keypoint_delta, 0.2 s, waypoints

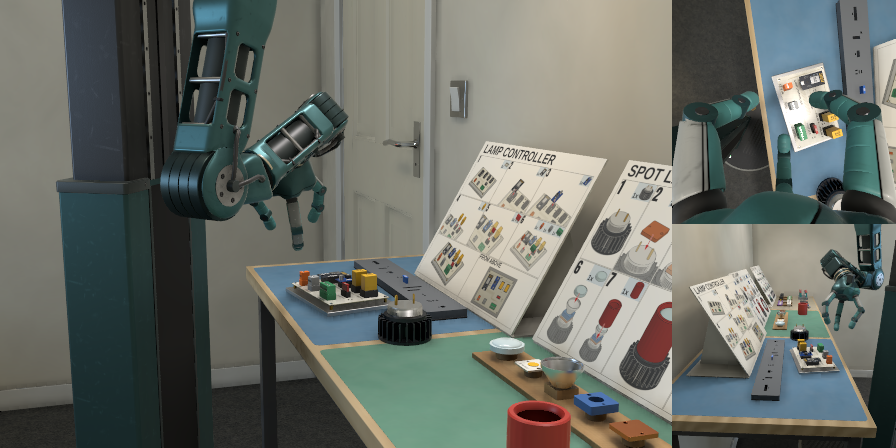R -76 241 1373, 6 86 50, 94 12 -31, 68, tips 0 -42 152, 36 21 152, -37 21 152. Base. Camera 378, 0 17 99, 100 1 0

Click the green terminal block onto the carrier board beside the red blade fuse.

R488490493484490505501480539t500500500i500500500m500500500 B500500500
